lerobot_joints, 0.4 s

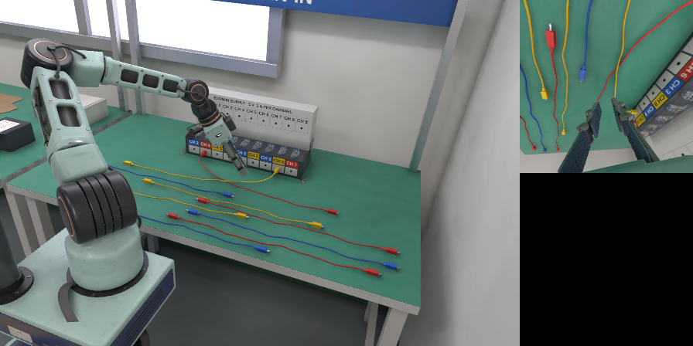R joints -59 62 -78 108 54 43 24, 567 -61 85, 26 -43 -87, 86 51 1, 26. Torso joints 290. Base. Camera -407 -434 674, 82 26 -50, 34 -94 6
{"j1.pos": -59.1, "j2.pos": 62.1, "j3.pos": -77.9, "j4.pos": 108.0, "j5.pos": 53.6, "j6.pos": 43.1, "j7.pos": 24.3, "grip.pos": 19, "t1.pos": 289.7, "forward.pos": 0.0, "left.pos": 0.0, "turn_left.pos": 0.0}

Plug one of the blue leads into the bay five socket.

{"j1.pos": -62.8, "j2.pos": 69.8, "j3.pos": -82.1, "j4.pos": 105.0, "j5.pos": 50.3, "j6.pos": 55.2, "j7.pos": 47.1, "grip.pos": 19, "t1.pos": 289.6, "forward.pos": 0.2, "left.pos": 0.0, "turn_left.pos": 0.0}
